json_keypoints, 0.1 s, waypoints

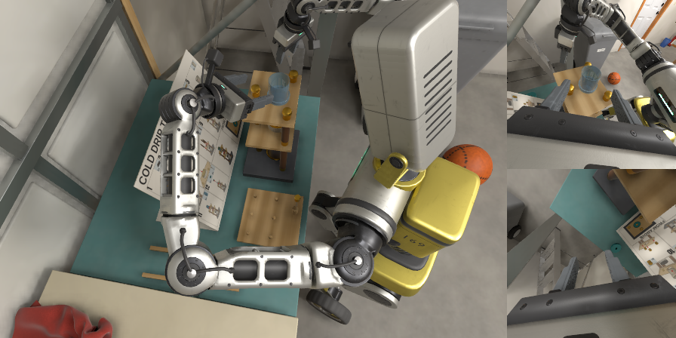R 452 -262 272, 21 -5 -98, 21 98 -1, 49. L 392 2 411, -22 -85 -48, -97 25 0, 76. Base. Camera 112 405 971, 28 -36 -89, -85 -53 -5
{"right": {"points": [426.7, -256.0, 388.7, 444.7, -295.8, 271.7, 459.3, -228.3, 271.3]}, "left": {"points": [418.6, 103.9, 467.8, 345.5, 13.8, 410.8, 438.4, -10.2, 410.4]}, "base": [0.0, 0.0, 0.000]}

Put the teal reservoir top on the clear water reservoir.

{"right": {"points": [435.1, -259.0, 372.2, 441.1, -313.6, 254.1, 470.4, -216.7, 254.2]}, "left": {"points": [420.1, 125.8, 470.3, 348.7, 35.5, 411.5, 441.9, 13.0, 411.2]}, "base": [-0.7, 0.0, 0.000]}
